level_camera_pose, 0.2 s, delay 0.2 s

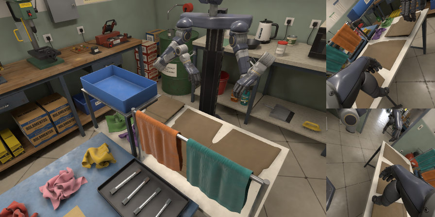R 187 661 1229, 0 100 0, 61 0 -79, 60, tips 15 10 125, 21 84 125, 4 84 125, -12 85 122, -27 83 111. L 448 642 1016, 0 100 0, 95 0 30, 60, tips 15 -9 124, 21 -84 125, 4 -85 125, -12 -85 122, -27 -87 109. Base. Camera 845, -3 58 81, 100 5 0
R547665557500600500561500421060t500500500i500500500m500500500r500500500l500500500 L612660504500600500595500530060t500500500i500500500m500500500r500500500l500500500 B500500500

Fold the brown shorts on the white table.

Rl499504498 L612661504m500501500 B554616389
